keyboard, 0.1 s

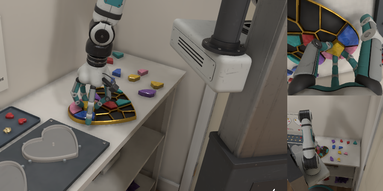R -114 501 816, -11 99 6, -97 -12 19, 33, tips 0 -24 146, 93 -31 143, 16 21 146, -14 19 147, -94 -30 143. Base. Camera 535, 6 48 87, 99 -12 0

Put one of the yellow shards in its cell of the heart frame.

> x2 thumb 0 -3 1 middle 2 2 1 ring -2 1 1
